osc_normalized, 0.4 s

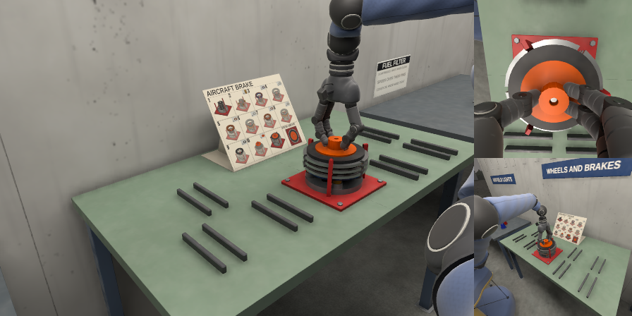R 336 -681 138, 0 0 -100, 85 -53 0, 30, tips 0 -28 176, 15 24 177, -15 26 178. Base. Camera 244 291 513, 34 -85 -41, -94 -35 -4

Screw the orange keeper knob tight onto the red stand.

[0.002, 0.000, -0.003, 0.003, 0.001, -0.202, 0.81, 0.000, -0.048, 0.021, 0.000, 0.029, 0.011, 0.000, 0.037, 0.012, 0.000, 0.000, 0.000]
